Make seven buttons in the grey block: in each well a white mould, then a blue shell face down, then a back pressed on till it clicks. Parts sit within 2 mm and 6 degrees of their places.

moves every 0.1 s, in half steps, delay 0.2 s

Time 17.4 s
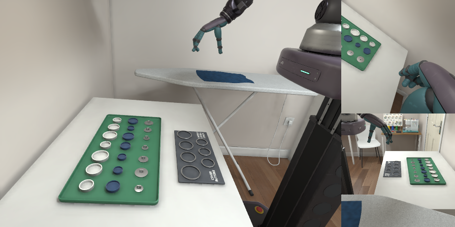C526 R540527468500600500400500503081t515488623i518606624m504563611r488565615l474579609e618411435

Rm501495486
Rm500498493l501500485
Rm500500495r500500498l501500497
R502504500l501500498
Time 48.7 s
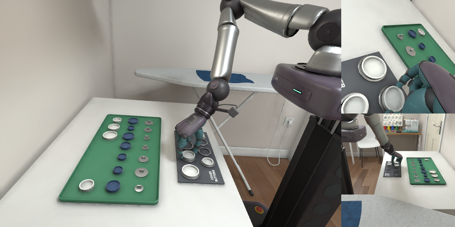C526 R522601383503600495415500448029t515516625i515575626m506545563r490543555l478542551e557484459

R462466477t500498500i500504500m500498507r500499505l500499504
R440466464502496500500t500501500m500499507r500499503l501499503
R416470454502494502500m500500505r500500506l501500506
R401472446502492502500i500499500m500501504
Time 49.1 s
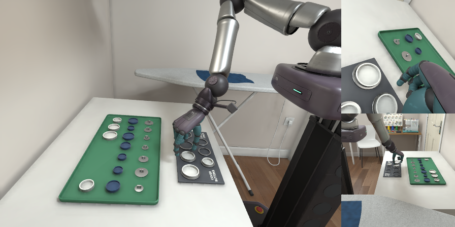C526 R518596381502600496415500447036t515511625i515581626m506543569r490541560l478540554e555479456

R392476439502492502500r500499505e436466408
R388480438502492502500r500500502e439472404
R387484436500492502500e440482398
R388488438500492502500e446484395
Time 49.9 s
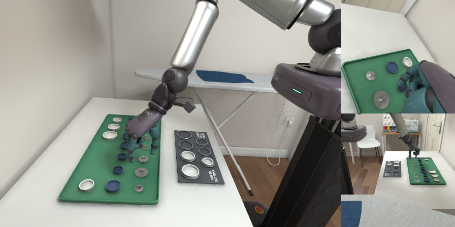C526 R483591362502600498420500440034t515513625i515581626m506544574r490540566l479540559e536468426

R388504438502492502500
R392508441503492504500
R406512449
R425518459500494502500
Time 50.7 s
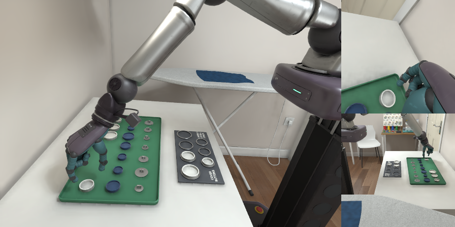C526 R452594346501600500424501434034t515513625i515581626m506544574r490540566l479540559e525477393

hold
R500498502
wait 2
R500518502t500505500i500495500
R500536502
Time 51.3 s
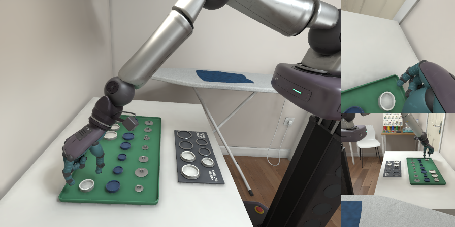C526 R451596345500600500425500434034t515513625i515581626m506544574r490540566l479540559e524479392

R502544502i500495500
R502538502t500504500i500495500
R502522502t500504500i500494500
Rt500504500i500494500
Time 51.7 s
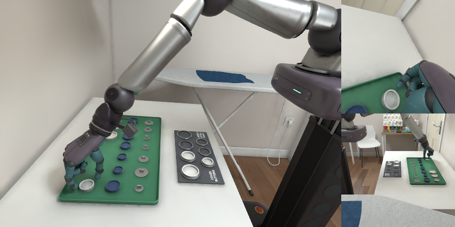C526 R450601345500600500425500434027t516517625i515576626m506544574r490540566l479540559e523483392

Rt500505500i500494500
Rt499505500i499494500
Rt500502499i500497499
Rt500506498i501493498m500500498r500500499l500500499
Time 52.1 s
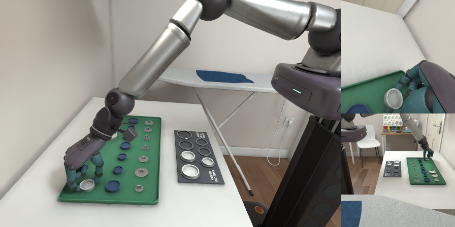C526 R450603345500600500425500434021t516521625i515570626m506544574r490540566l479540559e523486392

Rt501509498i502490497m500500497r500500497l500500497
Ri501491498
Rm500500497r500500497
Rm500500497r500500497l501501498
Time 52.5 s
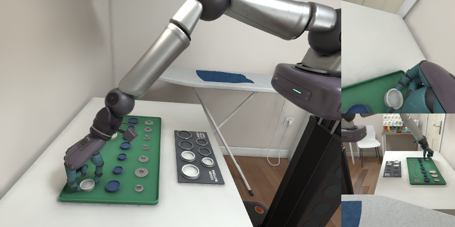C526 R450603345500600500425500434020t515522624i516569625m506544572r490540564l479540558e523486393

R500492502m500500497l501501498
R500478502m500500497r500500497l501501498
R513464506m500500497r500500497l500500498
R533456517498502500500
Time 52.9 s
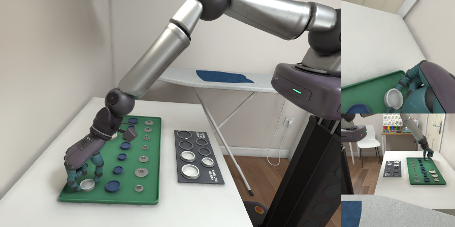C526 R450603345500600500425500434019t515522624i515569625m506544568r490540561l479540555e523486393

R562456535498504498500m500500497r500501497l500500498
R591460553497506496500
R614464562495506497500
R627468568495506497500m500501498r499501499l500501499
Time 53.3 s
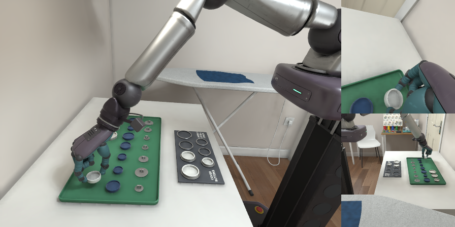C526 R456596348500600499424500435019t515522624i515569625m507544565r490541558l479541553e524479397

R632474569495506497500
R632478571495506497500
R632482569495508497500r500502499e561486628
R632484571e569494627
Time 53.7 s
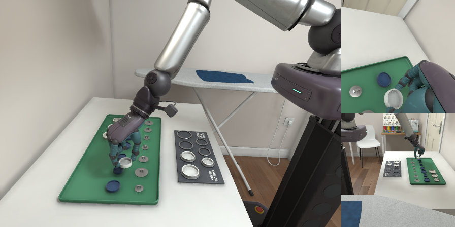C526 R476592359502600497421500439020t515522624i515569625m507545563r490542556l478541551e531470416

R632486571497506496500
R632488571497506496500
R634490569495508497500
R634494569495508497500
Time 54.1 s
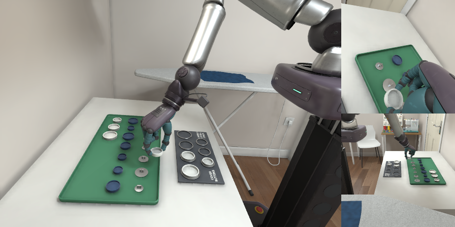C526 R498589371503600495419500442020t515522624i515569625m507545563r490543556l478542551e542469437

R632496569495508497500
R629500568495506497500
R620504561497506496500e614522584
R603510553497504496500e605524569
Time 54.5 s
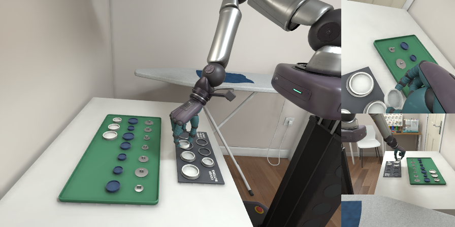C526 R519588382504600493416499445020t515522624i515569625m507545563r490543556l478542551e558470455

R579512539498504498500e582524550
R552516525e553522533
R530514514e529516518
Re511510506
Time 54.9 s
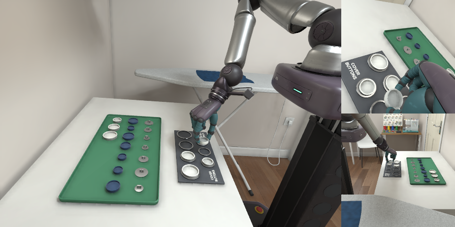C526 R535590390505599491415499448020t515522624i515569625m507545563r490543556l478542551e575474467

hold
hold
hold
R502522500
R502544500
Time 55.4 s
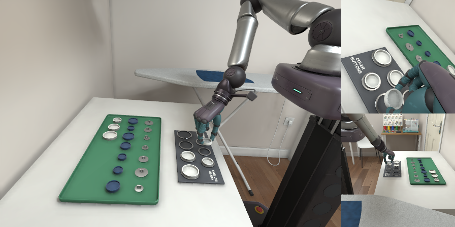C526 R538591391505599491415499448020t515522624i515569625m507545563r490543556l478542551e579476469

R502552500
R502546500e495552509
R500532500e497534507
R500520500e501526504
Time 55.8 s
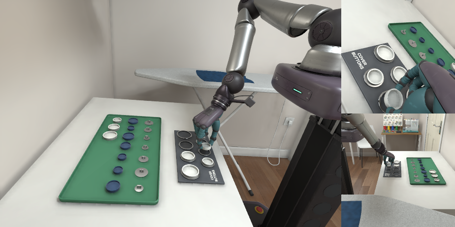C526 R538598392505599491415499448020t515522624i515569625m507545563r490543556l478542551e578482471

R500510500e498512500
R500504500e502508502
R500502502e500502500
hold
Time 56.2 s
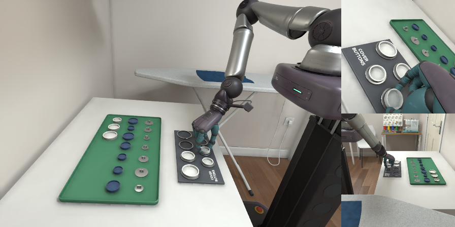C526 R538601392505599491415500448020t515522624i515569625m507545563r490543556l478542551e578487471

hold
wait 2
R502500500504500501500i501492499
R502498498507500503500t500504499i500497499
R502492498507500503500t500499500i500501500
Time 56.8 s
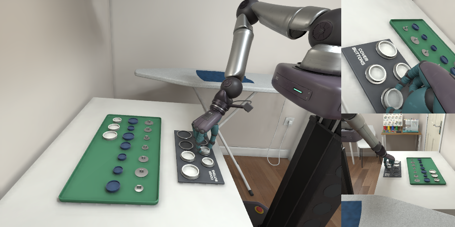C526 R537601392505599491415499448020t515522624i515569625m507545563r490543556l478542551e578487471

R500484498t500497500i500503500
R492476501t500495500i500504500e497472494
R481470505t500487500i500514500m500499504r500499502l500499502e497466490
R456468515502500500500t500490500m500498507r500498506l500499503e488450486
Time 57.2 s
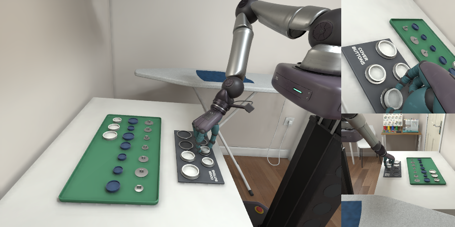C526 R537600392504600494415500448022t515520624i515570625m507545563r490543556l478542551e576486471

R433468522502500502500m500498508r500498504l500499503e476446475
R406470532m500500506r500497504l501499505e465444467
R390474537502500502500m500501505r500498504l501499504e458448462
R381478540l501499504
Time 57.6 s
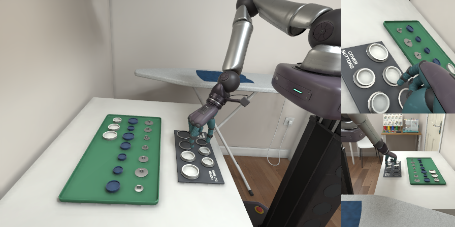C526 R531596394504600495415500448038t515510624i515584625m507543569r490541560l478541554e575479468

R377482541502500502500
R375484541r500500502
R373486543503500504500l500500501
R373490543r500501501
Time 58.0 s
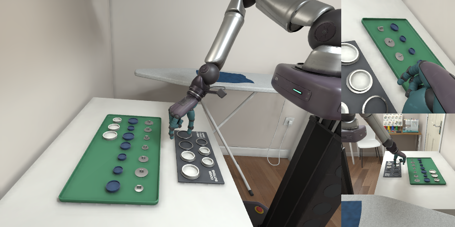C526 R513592401503600496415500448040t515509624i515584625m507544574r490539564l479539559e567471462

R373492543503500504500r500501501
R373494543
R375496541504502501500
R375500543504502501500
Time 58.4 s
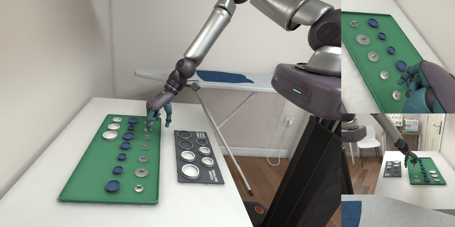C526 R492591408502600497415500448040t515509624i515584625m507544574r490540565l479539559e559469455

R375502541
R377506543503500504500
R381508540503500504500
R396514536
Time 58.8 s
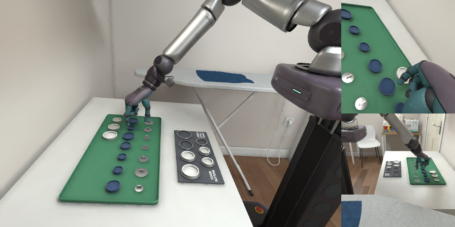C526 R471591415502600498414501448040t515509624i515584625m507544574r490540566l479539560e549473448

R415516529
R444520520502500502500
R468518513
hold
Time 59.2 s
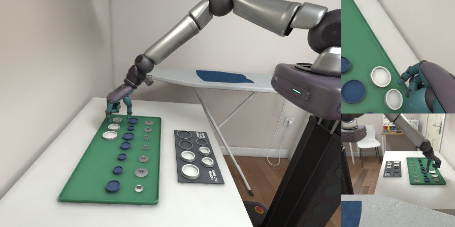C526 R453593421501600499415500448040t515509624i515584625m507544574r490540566l479539560e541483442

hold
hold
hold
R500518498t500505500i500495500
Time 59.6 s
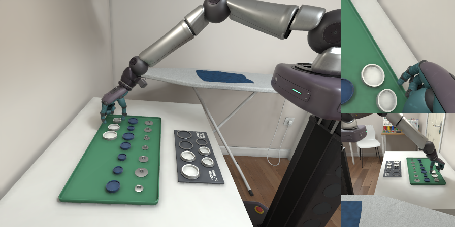C526 R449596423501600500415500448040t515509624i515584625m507544574r490540566l479539560e538487440

R500536498
R500544498i500495500
R502538498t500504500i500495500
R502522498i500495500
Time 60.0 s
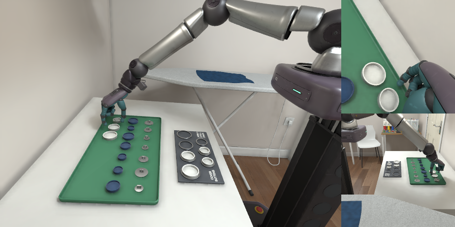C526 R448599423500600500415500448034t515513624i515580625m507544574r490540566l479539560e538489440

Rt500503500i500495500
Rt500504500i500495500
Rt500504500i500495500
Rt500501500i500498500
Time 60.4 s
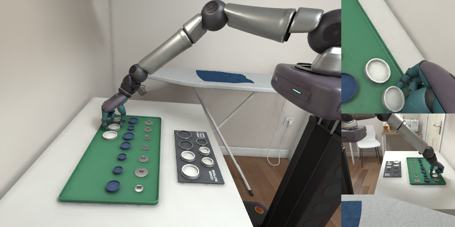C526 R448603423500600500415500448028t515516624i515574626m507544574r490540566l479539560e537494440

Rt500505499i500494499m500500499r500500499l500500499
Rt500508499i501491498m500500497r500500497l501500497
hold
Rt500510499i501491499m500500497r500500497
Rm500500497r500500497l501500498
R502492500t501510499m500500497l500500498e497490492
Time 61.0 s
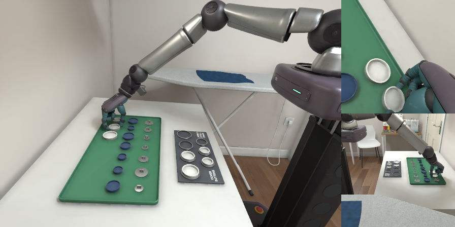C526 R448603423500600500415500448026t515517624i515573625m507544571r490540563l479539557e537494440

R500478500m500500497r500500497l500500498
R510464497t501509499i501491498m500500497r500500497l500500498
R529456492
R558454483498500498500m500500497r500501497l500501498
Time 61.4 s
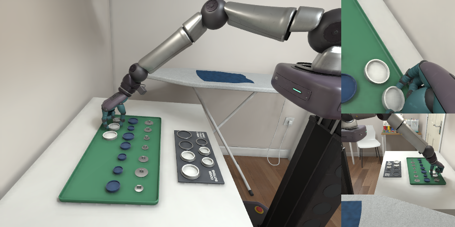C526 R448601423500600500415500448026t515518624i515573626m507544568r490540560l479539555e537493439

R587456473
R608462468496500499500
R622468462496500499500t500509499m500501498r499501499l500501499
R626474461495500497500
